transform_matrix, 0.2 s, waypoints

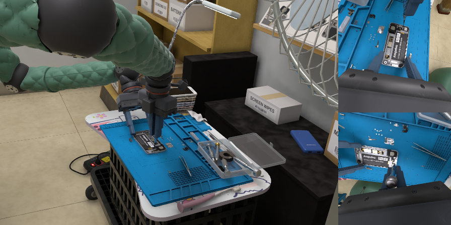R 760 -5 73, 0 0 -100, 65 -76 0, 10. L 729 105 24, 22 -64 -74, -94 -34 1, 57. Base. Camera 645 -1005 618, 14 89 -43, 99 -12 6
right matrix: 0.759 0.651 -0.001 0.760 0.651 -0.759 0.005 -0.005 0.002 -0.005 -1.000 0.073; gripper: 0.010
left matrix: 0.252 -0.942 0.221 0.729 -0.695 -0.335 -0.637 0.105 0.674 0.007 -0.739 0.024; gripper: 0.057
base: 0.000 0.000 0.000

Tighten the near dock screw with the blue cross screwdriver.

right matrix: 0.383 0.924 0.004 0.758 0.924 -0.383 0.000 -0.004 0.001 0.004 -1.000 0.073; gripper: 0.000
left matrix: 0.249 -0.942 0.224 0.729 -0.698 -0.335 -0.632 0.104 0.671 0.001 -0.741 0.022
